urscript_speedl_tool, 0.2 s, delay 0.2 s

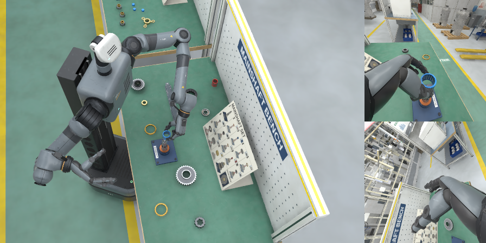R -212 1281 504, 90 4 44, 39 39 -84, 96, tips 17 -13 122, 29 106 123, 6 107 125, -18 107 121. L 24 1705 859, -63 76 -12, -30 -9 95, 24, tips 17 -18 123, 26 -71 125, 6 -45 63, -14 -43 56. Base. Camera 1922, 5 87 48, 100 -6 0

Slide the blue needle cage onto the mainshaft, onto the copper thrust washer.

speedl(in_tool([0.000, 0.000, 0.000, 0.00, 0.00, 0.00]), a=5) # right
rq_move(0) # right
set_thumb([0.000, 0.000, 0.000]) # right
set_index([0.000, 0.000, 0.000]) # right
set_middle([0.000, 0.000, 0.000]) # right
set_ring([0.000, 0.000, 0.000]) # right
speedl(in_tool([-0.065, -0.009, 0.087, 0.00, 0.00, 0.00]), a=5) # left
rq_move(232) # left
set_thumb([0.000, 0.000, 0.000]) # left
set_index([0.000, 0.000, 0.000]) # left
set_middle([0.000, 0.000, 0.000]) # left
set_ring([0.000, 0.000, 0.000]) # left
set_base([0.000, 0.000, 0.00])
